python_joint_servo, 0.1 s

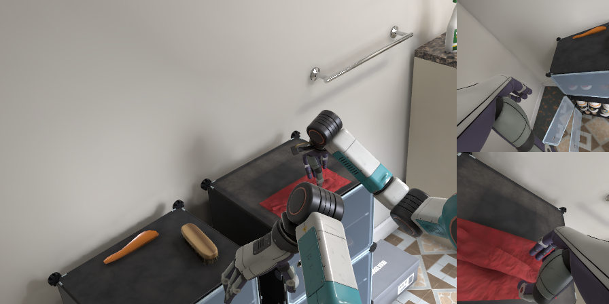R joints 24 51 32 91 15 -113 34, 386 -663 37, -10 15 -98, 29 -94 -17, 49, tips 15 16 122, 21 80 123, 4 80 122, -13 81 120, -28 82 106. L joints 118 20 -81 101 77 -96 79, 520 -33 248, 0 0 -100, -100 0 0, 93, tips 15 10 122, 21 -103 119, 4 -105 123, -13 -106 119, -28 -102 98. Torso joints 320. Camera 446 761 1057, 11 -84 -54, -99 -6 -10
right.servo_j([0.425, 0.882, 0.565, 1.596, 0.254, -1.971, 0.585])
right.gripper.move(0.049)
right.move_thumb(0.015, 0.016, 0.122)
right.move_index(0.021, 0.080, 0.123)
right.move_middle(0.004, 0.080, 0.122)
right.move_ring(-0.013, 0.081, 0.120)
right.move_little(-0.028, 0.082, 0.106)
left.servo_j([2.065, 0.355, -1.420, 1.770, 1.341, -1.674, 1.385])
left.gripper.move(0.093)
left.move_thumb(0.015, 0.010, 0.122)
left.move_index(0.021, -0.103, 0.119)
left.move_middle(0.004, -0.105, 0.123)
left.move_ring(-0.013, -0.106, 0.119)
left.move_little(-0.028, -0.102, 0.098)
torso.move(0.320)

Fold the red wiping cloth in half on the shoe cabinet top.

right.servo_j([0.392, 0.852, 0.578, 1.630, 0.244, -1.969, 0.597])
right.move_thumb(0.015, 0.015, 0.122)
right.move_little(-0.028, 0.082, 0.107)
